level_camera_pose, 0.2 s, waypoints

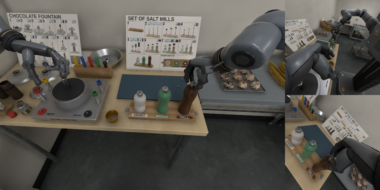R 185 342 358, 0 100 0, -28 0 96, 31, tips 17 23 123, 26 71 125, 6 71 125, -13 40 66. L -293 284 326, 32 70 -64, -90 0 -44, 56, tips 16 -10 124, 27 -83 125, 6 -83 124, -13 -40 67. Base. Head 0 49. Camera 1397, 0 75 66, 100 0 0
R546585339500600500472500596031t500500500i500500500m500500500r500500500 L427571331532570436410500456056t500500500i500500500m500500500r500500500 B500500500 E500500

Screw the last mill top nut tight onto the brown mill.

R547586340500600500468500595032t500499500m500501500r500501499 Lt500501500
